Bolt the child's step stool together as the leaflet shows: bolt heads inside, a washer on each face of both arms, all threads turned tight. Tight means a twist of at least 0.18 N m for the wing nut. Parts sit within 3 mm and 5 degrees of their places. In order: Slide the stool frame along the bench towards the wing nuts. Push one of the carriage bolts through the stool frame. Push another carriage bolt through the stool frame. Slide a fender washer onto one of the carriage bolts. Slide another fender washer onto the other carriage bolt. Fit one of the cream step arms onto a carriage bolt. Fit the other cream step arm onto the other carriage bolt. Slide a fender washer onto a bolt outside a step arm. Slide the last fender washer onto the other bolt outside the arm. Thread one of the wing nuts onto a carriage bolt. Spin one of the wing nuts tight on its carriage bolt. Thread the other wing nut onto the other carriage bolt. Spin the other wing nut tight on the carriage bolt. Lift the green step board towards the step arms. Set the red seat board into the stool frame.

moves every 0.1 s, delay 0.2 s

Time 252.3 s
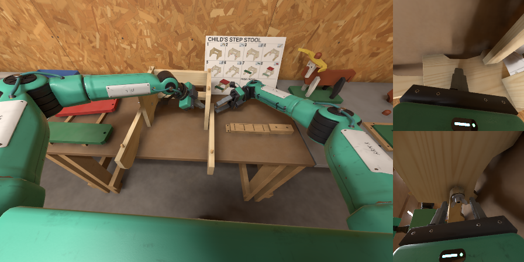C551 R529620378413517454503595530055e605584317 L510620380563574523506465594001e396563323

R525498495513496500500 L479477499510515513500
R520498494525493501491 L485473500513520519514
R513499495531491502500 L492466503514524521500
R508500496532490502494 L494459506513525521509
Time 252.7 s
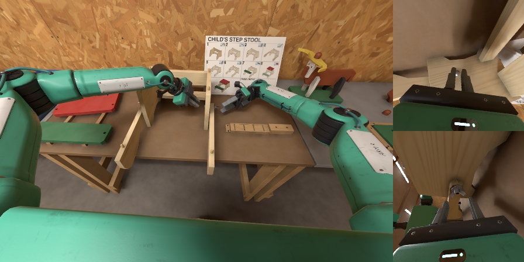C551 R537620377415523453502591542043e611582316 L503613380556580522526458587022e394555322

R504500497532490502500 L499457507511526521500
R502500498532490503494 L505460507509527520509
R502500498532490503500 L513466505507528520500
R502500499532490503494 L517472503506528520505
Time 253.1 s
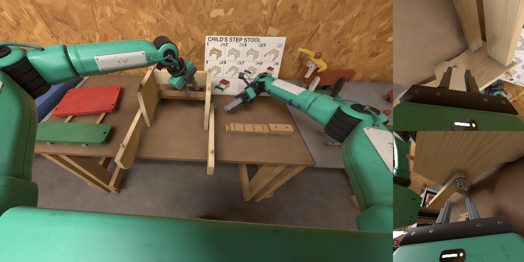C551 R540621376420541456490563577031e617578313 L501597383537591520567459562040e403542325

R501501499532490504500 L521478502505529520500
R501501500531489504494e510497494 L524484501505529519500
R500501500531489505500 L527495501505529519500
R500500500531489505494 L526502502504527518500
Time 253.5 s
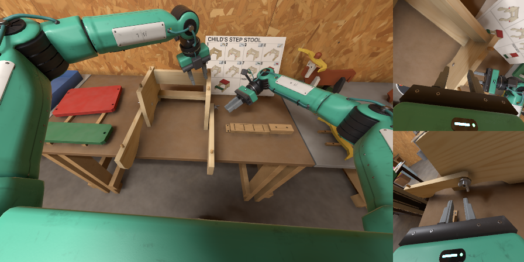C551 R540621376423555467474521594019e623576310 L509586385517597516595479525046e422534329

R500501499531489505500 L517504501502517512500
R500500500532489505495
R498500500531489506500 L498500499501501500500
R497500500530488506493
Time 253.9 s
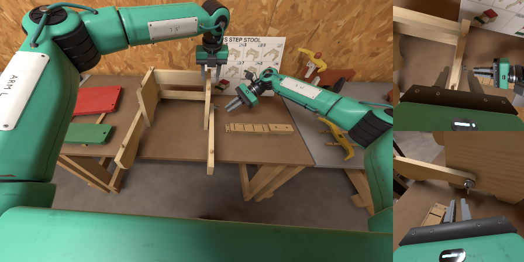C551 R540622376423561481459476588007e628578305 L518587386501599517600500494046e436532331

R498499499530488507500
R499500499530488507500
R498500498531488507500
R497499497531488508500
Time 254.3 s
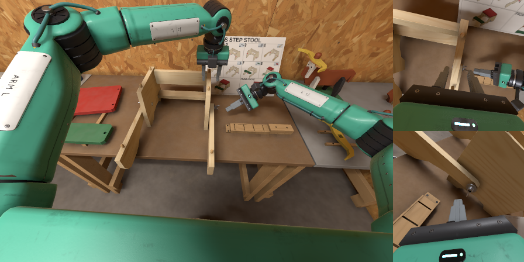C551 R540622376420559494450439561000e633583300 L518587386502598517600499493046e436532331

R496498495530488509500
R495498495530488509500
R491496494530488510500
R489495492528489511500
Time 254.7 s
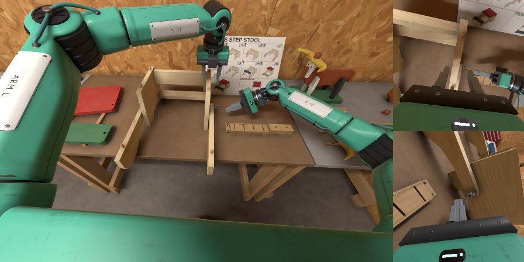C551 R539622375413549504452413513000e636591294 L518587386502598517600499493046e435532331

R491496494518493507500
hold
hold
hold
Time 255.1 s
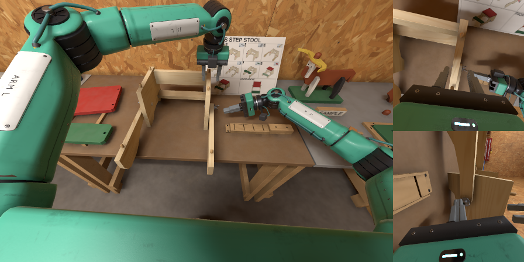C551 R536621373408538506461409484000e635598291 L518587386502598517600499493046e435532331

hold
R491500498 L496514501
R483501497e493501507 L494529504500500501500
R480502498e492501508 L493532505
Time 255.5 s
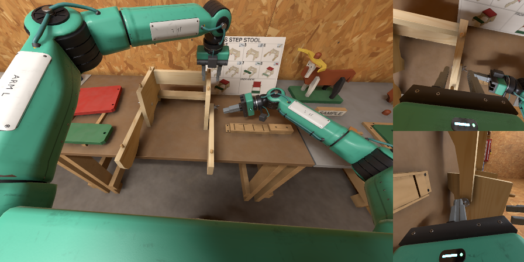C551 R535621373408538506461409485000e635598291 L517589387502598517600499493046e435533332

R483501499500501501500e492501508 L496523504
R487499499e493502506 L498512501
R489498499500500500500
R493498500
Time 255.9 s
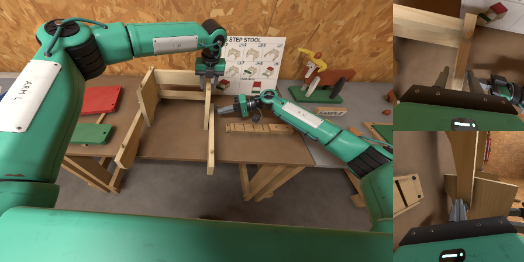C551 R528622373407537506462409485000e633598293 L516600388501599517600500493046e435538332

hold
hold
L499499499500501500460
L499499499500501500460
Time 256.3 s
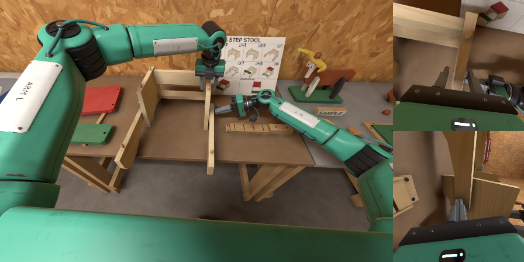C551 R527622373408538506462409485000e632598294 L516600388501599517600500493046e435538333

L499499499500500500464
hold
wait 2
R499491500 L499500499
R499483502 L499501499
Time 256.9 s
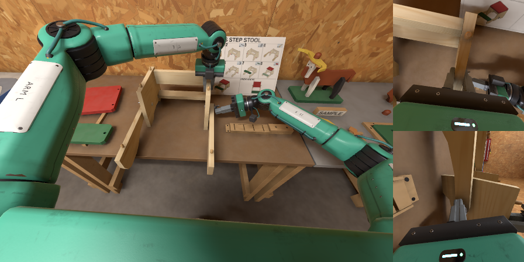C551 R527622373408538506462409485000e632599294 L516600388501599517600500493019e435539333

R500481507 L499503499
R500485513
R500491517 L499504499
R500496518
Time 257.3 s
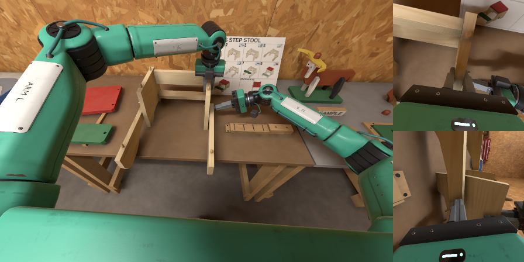C551 R527616376408538506462409485000e631596297 L516600389501599517600500493019e435539333

R501503518
R501510516
R500517510
R500519505
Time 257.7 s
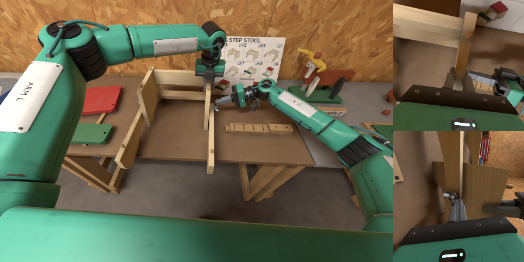C551 R527618384407537506462409485000e626596301 L516600389501599517600500493019e435539333

R499520498
R499518492
R498513485
R498507481
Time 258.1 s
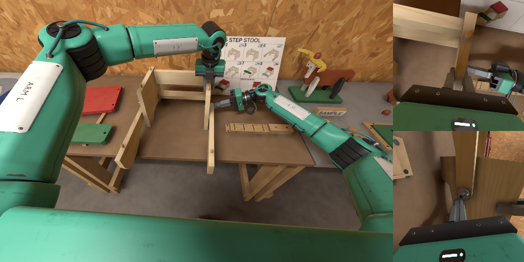C551 R527625383408538506462409485000e625600300 L516600389501599517600500493019e435539333

R498501479
R498496479
R498488483
R498482489
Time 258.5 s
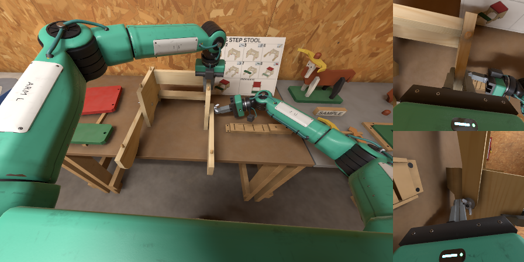C551 R527626375408538507462409485000e629601295 L516600389501599517600500493019e435539333

R499479495
R499478500
R499480507
R500484513
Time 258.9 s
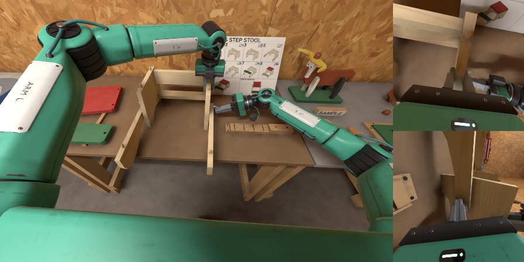C551 R527619374408538506462409485000e632597295 L516600389501599517600500493019e435539333

R500492518
R501498519
R501504519
R501511515
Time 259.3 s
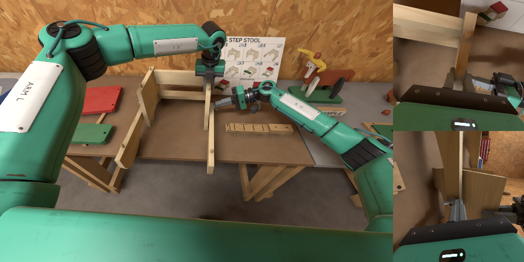C551 R527615380408538506462409485000e628596299 L516600389501599517600500493019e435539333

R500517509
R500520504
R500520498
R499518491
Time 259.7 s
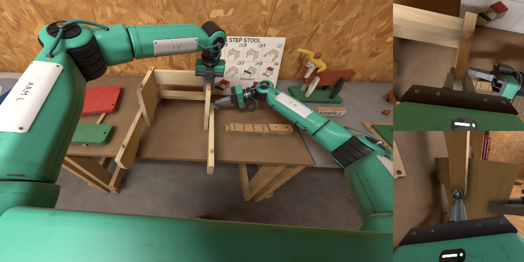C551 R527621385407537506462409485000e625598301 L516600389501599517600500493019e435539333

R498513485
R498507481
R498500479
R498494480
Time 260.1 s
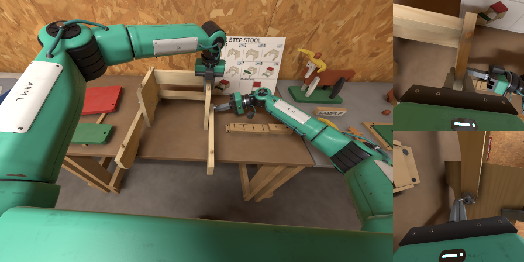C551 R527627380408537507462409485000e627601297 L516600389501599517600500493019e435539333

R498487484
R498482489
R499479495
R499478501
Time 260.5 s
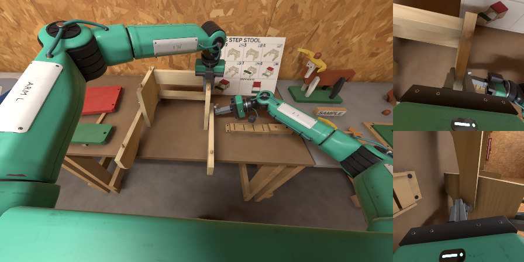C551 R527623374408538507462409485000e631600294 L516600389501599517600500493019e435539333

R499480507
R500486514
R500493518
R501498520
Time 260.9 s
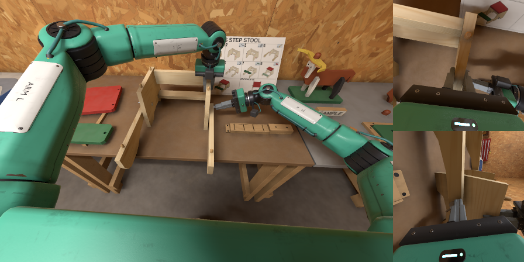C551 R527615377408538506462409485000e631596297 L516600389501599517600500493019e435539333

R501505518
R501512515
R500518509
R500519503
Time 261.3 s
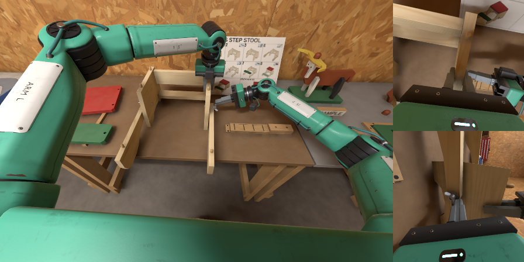C551 R527617384407538506462409485000e626597301 L516600389501599517600500493019e435539333

R500520496
R499518490
R498512485
R498507481
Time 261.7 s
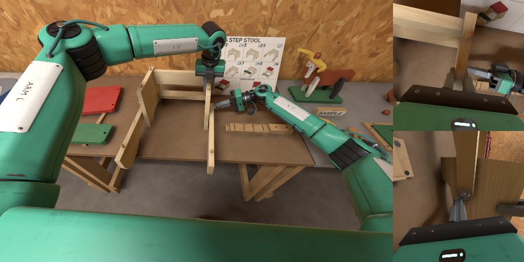C551 R527625383407537506462409485000e625601299 L516600389501599517600500493019e435539333

R498500479
R498493479
R498486484
R498482490e507489500
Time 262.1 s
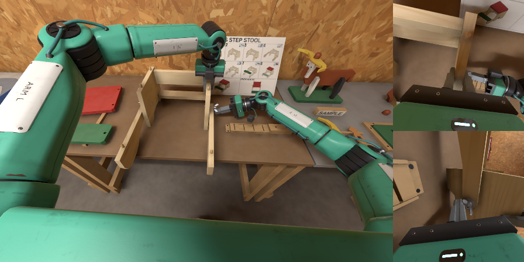C551 R527626376408538507462409485000e630601295 L516600389501599517600500493019e435539333

R498479496
R498477501
R498477507
R499478513 L499504499
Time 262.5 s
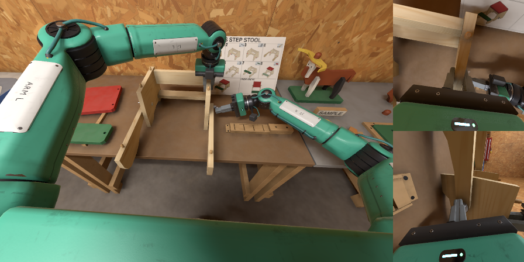C551 R527618374408538506461409486000e632597295 L516599388501599517600500493019e435538332

R501493518
R501499520
R501504519
R500510514
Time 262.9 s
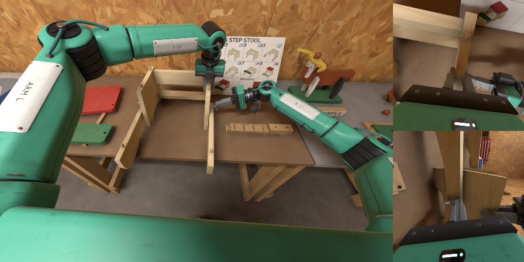C551 R527615381408538506462409485000e628595299 L516600389501599517600500493019e435539333

R500514507
R500514504
R500516503
R500515502
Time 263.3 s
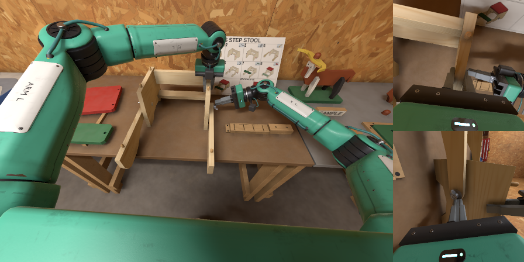C551 R527619385407537505463408485000e625597301 L516600389501598517600500493019e435539333

R500512500
R499504499
hold
hold
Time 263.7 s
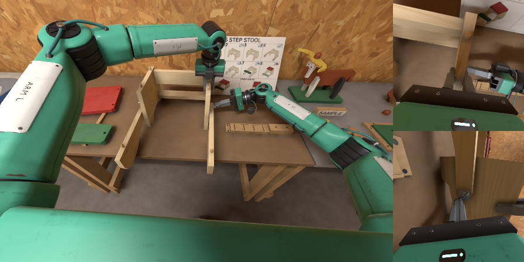C551 R527622385407537506462409485000e624599301 L516599389501598517600500493019e435539333

hold
R509496498
R520494497502500499510
R524494497512498498500
R518496496524496496511
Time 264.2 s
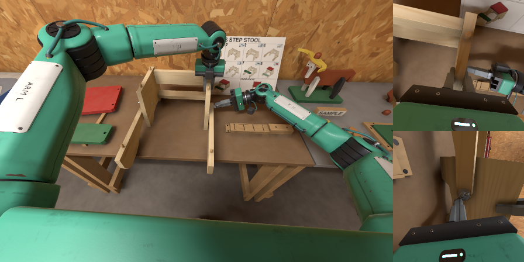C551 R530622384408538506462409485000e627598299 L516599389501598517600500493019e435539333

R510497496531495494500
R504498497533495494509
R500500497533494494500
R498500496534493495510
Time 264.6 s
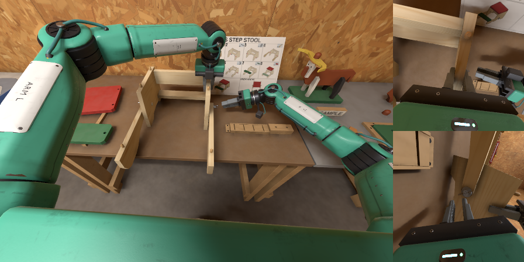C551 R537620383410540515458422453027e632599293 L516600389501598517600500493019e435539333

R497500495534493496500
R496499495533493496509
R496498494533492497500
R495498493533492499504
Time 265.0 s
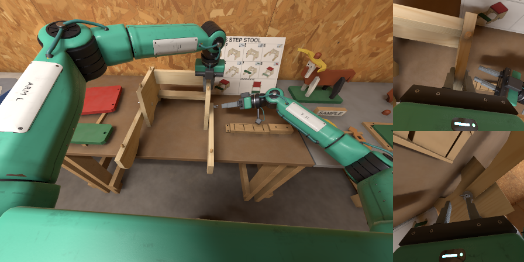C551 R536621382410536525461457419046e634605288 L516600389501598517600500493019e435539333

R495498492534492500500
R496496493534493501500
R495496494534495502500
R493497495531497502500
